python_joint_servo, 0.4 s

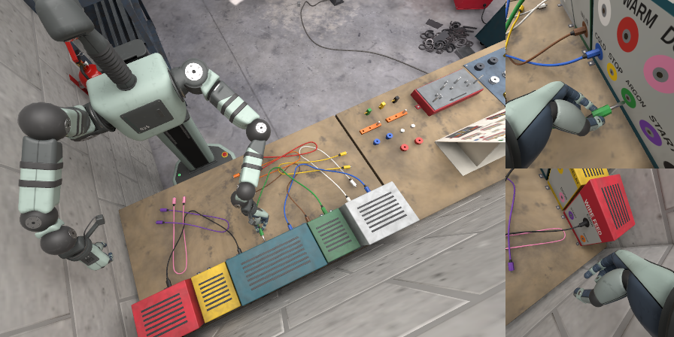R joints 147 -15 -31 100 -32 -36 -3, 492 -282 317, -40 -20 -89, 90 8 -42, 12, tips 12 22 104, 13 56 105, 5 37 63, -8 34 56. L joints 66 31 103 76 68 48 53, 612 198 62, 59 -38 -71, 1 -88 47, 5, tips 14 -26 104, 14 -49 105, 5 -38 53, -8 -36 46. Torso joints 793. Base. Camera 732 197 1092, -35 8 -93, 41 91 -8
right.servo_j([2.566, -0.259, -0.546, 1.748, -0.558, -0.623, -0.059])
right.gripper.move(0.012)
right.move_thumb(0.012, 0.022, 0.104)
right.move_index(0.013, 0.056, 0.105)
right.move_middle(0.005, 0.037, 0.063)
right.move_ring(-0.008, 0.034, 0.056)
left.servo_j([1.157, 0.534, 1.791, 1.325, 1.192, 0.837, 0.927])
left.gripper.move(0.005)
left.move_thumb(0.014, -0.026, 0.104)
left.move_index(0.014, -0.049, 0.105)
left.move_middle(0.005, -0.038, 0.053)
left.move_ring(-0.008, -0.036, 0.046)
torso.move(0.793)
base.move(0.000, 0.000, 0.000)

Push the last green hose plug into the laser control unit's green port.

right.gripper.move(0.013)
right.move_index(0.012, 0.057, 0.105)
left.servo_j([1.170, 0.523, 1.781, 1.278, 1.160, 0.815, 0.885])
left.gripper.move(0.000)
left.move_thumb(0.016, -0.039, 0.100)
left.move_index(0.016, -0.036, 0.101)
